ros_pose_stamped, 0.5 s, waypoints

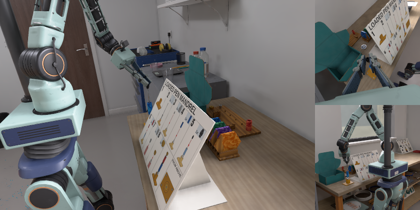R 376 174 238, 52 -51 -68, -70 -71 0, 14. Base. Camera 237 -737 501, 18 90 -39, 97 -23 -9
pose: {position: {x: 0.3762, y: 0.1738, z: 0.2378}, orientation: {x: 0.848, y: -0.348, z: 0.371, w: 0.149}}
gripper: {position: 0.0140}
base: {forward: 0.0000, left: 0.0000, turn_left: 0.000}

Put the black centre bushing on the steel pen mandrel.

pose: {position: {x: 0.3756, y: 0.1737, z: 0.1977}, orientation: {x: 0.848, y: -0.346, z: 0.375, w: 0.146}}
gripper: {position: 0.0000}
base: {forward: 0.0000, left: 0.0001, turn_left: 0.000}
